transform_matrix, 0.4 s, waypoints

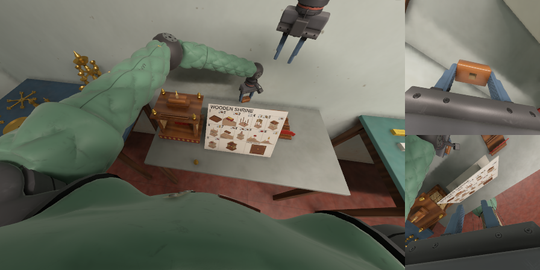R 638 -196 1330, 0 0 -100, -38 -92 0, 36. L 866 -174 915, 0 0 -100, -44 90 -1, 61. Base. Head 9 59. Camera 134 5 1591, 51 8 -86, 16 -99 -1
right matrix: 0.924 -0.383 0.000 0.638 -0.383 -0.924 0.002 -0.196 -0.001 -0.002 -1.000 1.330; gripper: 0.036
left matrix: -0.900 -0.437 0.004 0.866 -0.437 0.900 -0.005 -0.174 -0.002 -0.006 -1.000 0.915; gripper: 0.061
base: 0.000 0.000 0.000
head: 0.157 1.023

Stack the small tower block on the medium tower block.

right matrix: 0.923 -0.384 0.000 0.639 -0.384 -0.923 0.001 -0.196 -0.001 -0.001 -1.000 1.329
left matrix: -0.943 -0.334 0.003 0.821 -0.334 0.943 -0.008 -0.082 0.000 -0.009 -1.000 1.037; gripper: 0.051
